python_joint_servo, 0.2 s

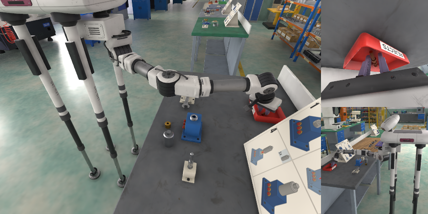R joints 41 84 -81 52 -80 68 -40, 976 -85 27, 36 39 -84, -74 67 0, 22. Torso joints 599. Base. Camera 636 -769 520, -19 77 -61, 97 22 -3
arm.servo_j([0.709, 1.474, -1.419, 0.914, -1.391, 1.181, -0.702])
arm.gripper.move(0.022)
torso.move(0.599)
base.move(0.000, 0.000, 0.000)

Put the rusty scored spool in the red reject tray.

arm.servo_j([0.703, 1.537, -1.400, 0.895, -1.362, 1.259, -0.709])
